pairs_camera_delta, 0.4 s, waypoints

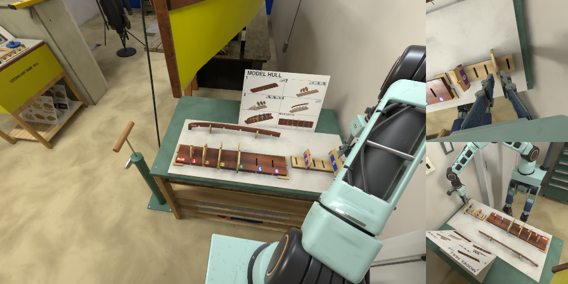R 560 43 777, -1 63 78, 99 12 -9, 18. Base. Head 9 52. Camera 772, 0 -62 -78

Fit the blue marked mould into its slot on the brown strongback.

position x=+0 y=+29 z=+36 rotation rx=+0.1 ry=+0.4 rz=-0.3 | base forward=+0 left=+0 turn_left=+0.0 | head pan=+0.0 tilt=-0.1
